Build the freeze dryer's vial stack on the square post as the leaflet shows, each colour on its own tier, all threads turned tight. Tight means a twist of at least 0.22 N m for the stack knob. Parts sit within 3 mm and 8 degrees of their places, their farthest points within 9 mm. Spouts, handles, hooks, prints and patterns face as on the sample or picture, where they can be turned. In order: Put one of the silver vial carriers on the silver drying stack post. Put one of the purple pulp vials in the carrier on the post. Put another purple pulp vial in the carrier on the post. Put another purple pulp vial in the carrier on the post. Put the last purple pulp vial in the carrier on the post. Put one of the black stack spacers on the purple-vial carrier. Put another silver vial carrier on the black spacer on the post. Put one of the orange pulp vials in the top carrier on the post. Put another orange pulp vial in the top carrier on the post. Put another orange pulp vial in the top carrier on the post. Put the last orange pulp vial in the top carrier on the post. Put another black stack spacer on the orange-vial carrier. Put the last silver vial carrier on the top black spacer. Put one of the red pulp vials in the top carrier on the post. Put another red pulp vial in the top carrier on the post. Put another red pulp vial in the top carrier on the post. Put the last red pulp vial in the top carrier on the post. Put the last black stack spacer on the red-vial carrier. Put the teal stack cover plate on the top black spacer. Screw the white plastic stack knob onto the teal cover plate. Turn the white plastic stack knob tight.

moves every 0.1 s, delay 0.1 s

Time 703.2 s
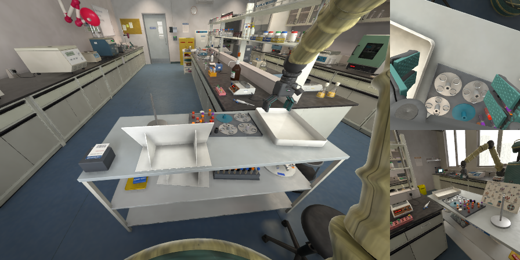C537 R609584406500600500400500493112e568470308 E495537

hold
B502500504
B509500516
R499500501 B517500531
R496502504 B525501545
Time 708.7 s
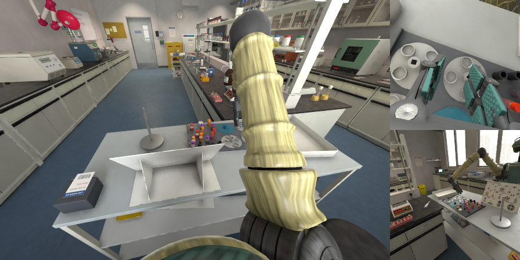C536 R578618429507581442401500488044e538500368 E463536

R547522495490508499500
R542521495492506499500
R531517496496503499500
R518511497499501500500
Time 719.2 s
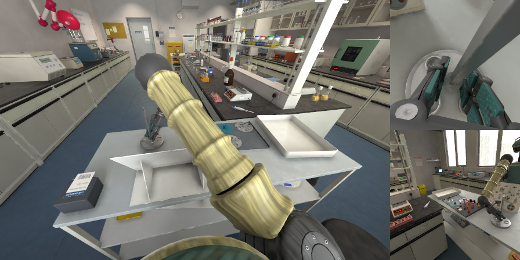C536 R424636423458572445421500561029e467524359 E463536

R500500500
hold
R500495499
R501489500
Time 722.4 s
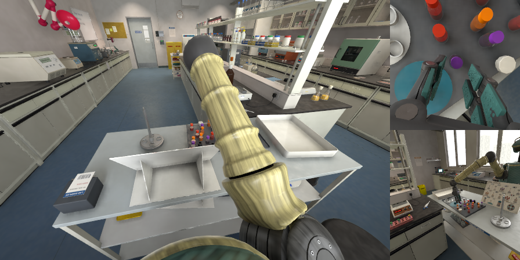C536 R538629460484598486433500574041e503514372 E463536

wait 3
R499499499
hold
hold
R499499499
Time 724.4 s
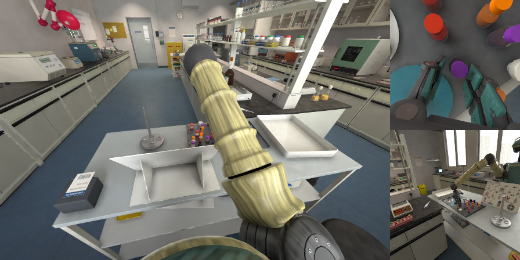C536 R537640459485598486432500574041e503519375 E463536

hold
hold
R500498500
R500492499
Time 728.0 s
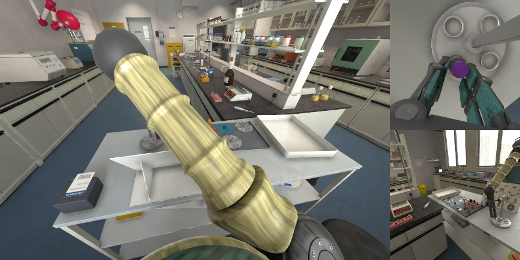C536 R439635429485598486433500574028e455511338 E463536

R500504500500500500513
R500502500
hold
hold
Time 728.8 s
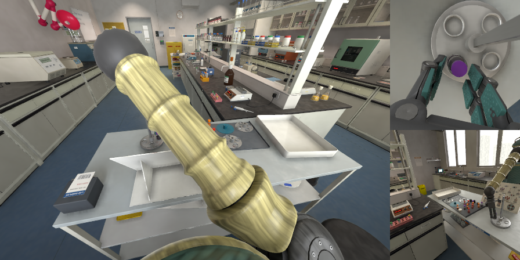C536 R439635429485598486433500574042e456511338 E463536

R505461497502498498500e514472487
R513456494503497497500e511470479
R521459489504497496500e517465478
R531470484504497496500e520466479
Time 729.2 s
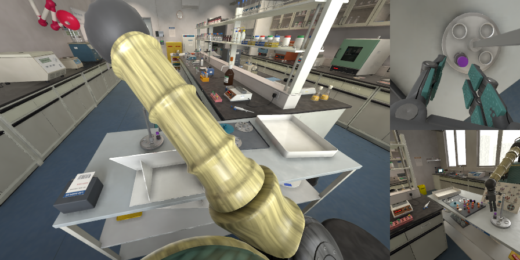C536 R443618427489599490430500572042e460500332 E463536

R539482481504496496500
R544496478504496496500
R544506477504496496500
R544513477504496495500
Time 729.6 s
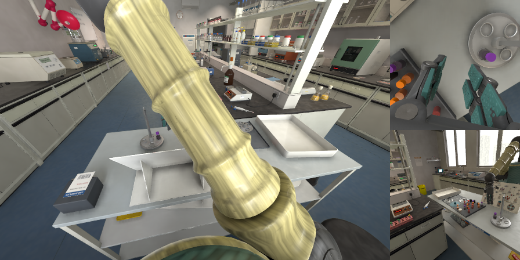C536 R460612419495600496426499568042e467487323 E463536

R544517478504497495500
R543518479504497496500e505493494
R542519479504496496500e506494497
R540519479504497496500e509494500
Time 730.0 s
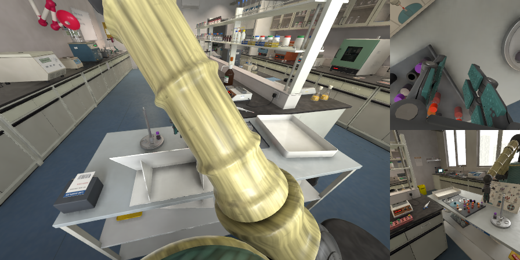C536 R479620409500600502423499564042e471482319 E463536

R536518482503498496500
R526515487
R515512492500499499500
R506506497
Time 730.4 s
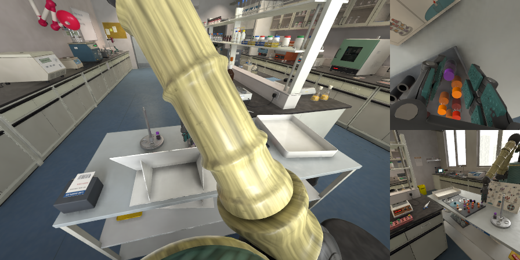C536 R493627402504600506421499561042e476479320 E463536

hold
hold
hold
R500507500
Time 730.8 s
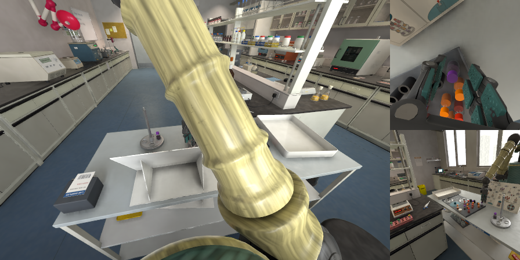C536 R493628402504600506421500561042e477479321 E463536

R500516500
R500522500
R500523500501500500500
R500518499
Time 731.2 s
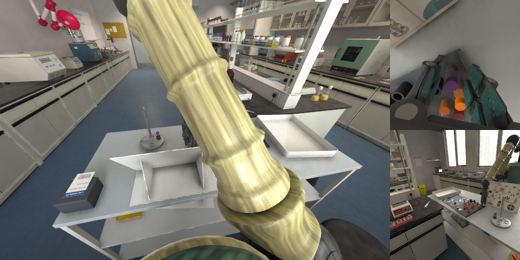C536 R494635402504600506421500561041e477482326 E463536

R500509500
R500503500500500500500
hold
hold
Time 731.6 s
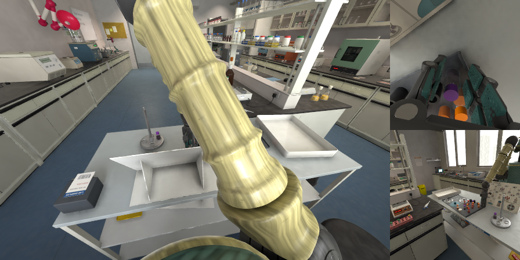C536 R494639402504600506421500561042e477484330 E463536

R499499499500500500471
hold
R500500500
hold
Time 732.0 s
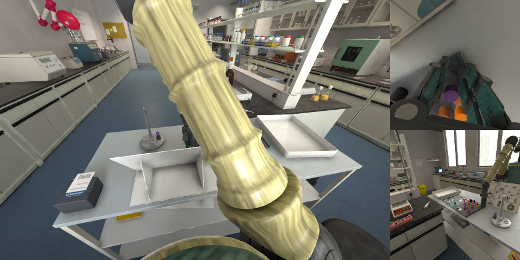C536 R493639402504600506421500561029e477484329 E463536

R500497500
R498491500
R490485500500498500500
R477483501500494500500
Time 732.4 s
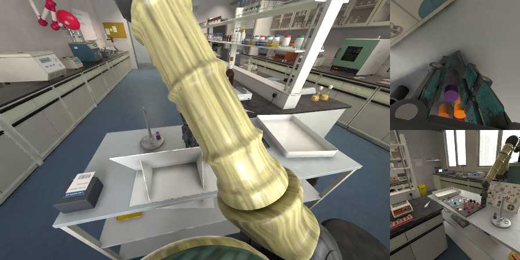C536 R493637402504600506420500561028e477483328 E463536

R464485502500490500500
R454488503500486500500
R450491504500484500500
R449493504500483500500e484506489
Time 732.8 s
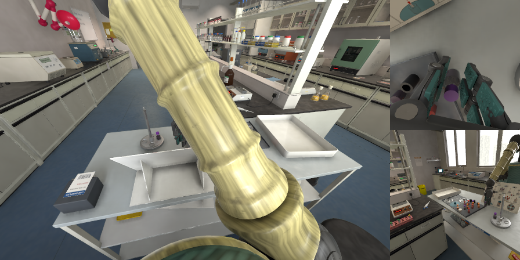C536 R476631403504600507411500546028e472482321 E463536

R448495503500483500500e487506492
R448496503500483500500e498502501
R448496503500483501500
R450497504500483501500
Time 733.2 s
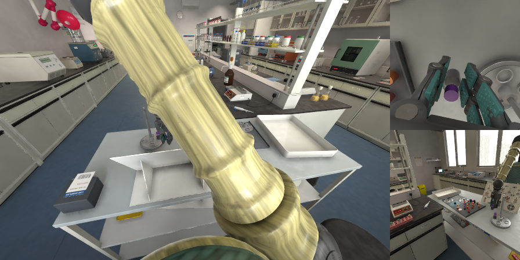C536 R454629405503600508402501522028e466485318 E463536

R450500504500483501500
R451503503500485501500e496509510
R463506503500490501500e501508514
R478507502500495501500e500507511
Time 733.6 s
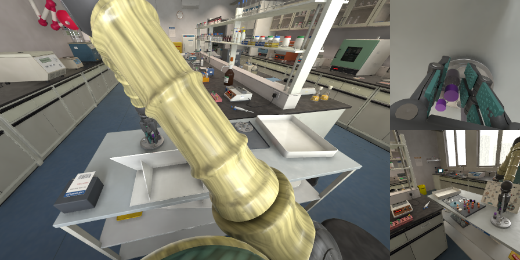C536 R432629407501600508400501499028e463489320 E463536

R489507501e499505506
hold
R499500499501500500500
R501499500
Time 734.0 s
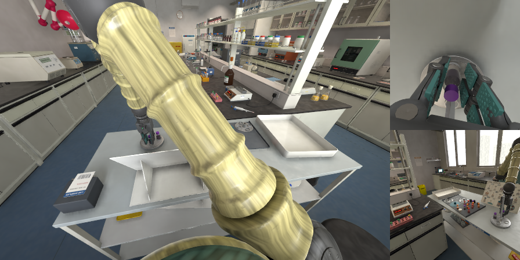C536 R428631407500600508400500496028e463491323 E463536

hold
hold
hold
hold
R501500500
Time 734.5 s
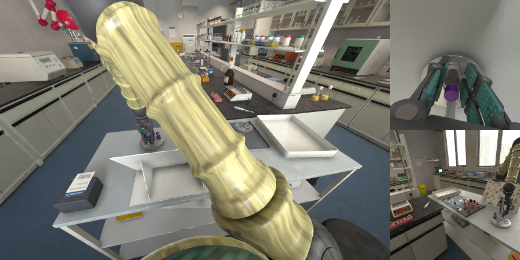C536 R428631407500600508400500496028e462491323 E463536

hold
hold
hold
R500502499500500501500
R500506498
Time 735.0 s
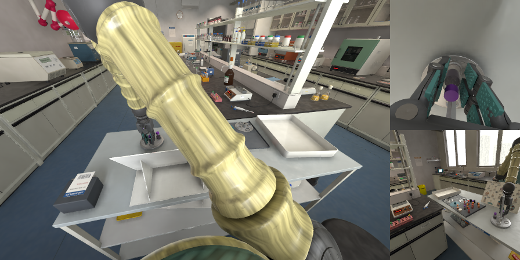C536 R428631407500600508400500496028e462491323 E463536

R500509499
R500509499
R499506500
R500504500500500500513
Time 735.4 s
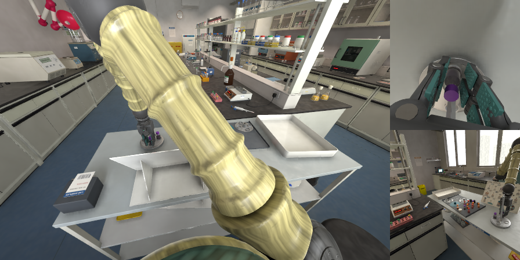C536 R428635407499600508400499496028e462492324 E463536

hold
hold
hold
R500499499
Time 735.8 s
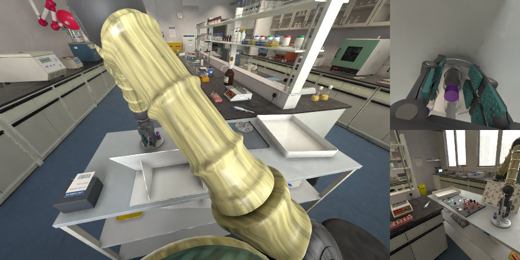C536 R428636407499600508400499496042e462493325 E463536

R500493499
R501484500
R504469500499499500500
R509459500497499500500
